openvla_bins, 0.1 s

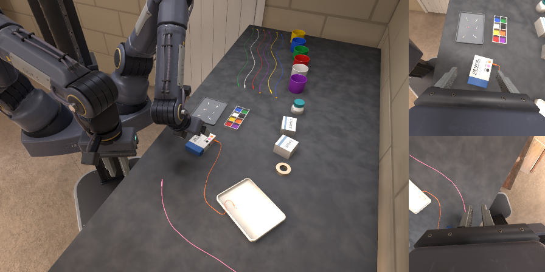R -203 82 660, 0 71 70, -100 4 -4, 20. L -37 -24 919, 26 17 95, 91 29 -30, 92. Camera 728, 0 -71 -71

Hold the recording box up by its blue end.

128 128 128 128 127 128 47 128 136 129 136 139 133 213
